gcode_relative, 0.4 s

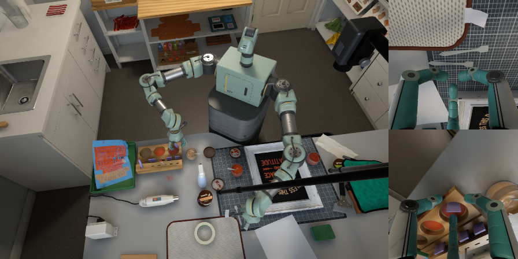R 461 -210 40, 7 -1 -100, 61 79 3, 50, tips 0 -33 147, 28 17 147, -29 16 147. L 632 343 35, 0 0 -100, -39 -92 0, 21, tips 0 18 133, 16 -9 132, -16 -9 132. Base. Camera 945 308 1280, -43 -33 -84, -52 85 -7

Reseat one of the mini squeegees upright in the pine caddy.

T1 G91 G1 X0.6 Y0.1 Z0.3 A0.0 B0.0 C0.0 S32.1
T1 M100 (thumb) 0.0 7.5 0.0
T1 M100 (index) -6.4 -3.4 0.1
T1 M100 (middle) 6.1 -2.6 0.1
T2 G91 G1 X0.0 Y0.0 Z0.0 A0.0 B0.0 C0.0 S20.6
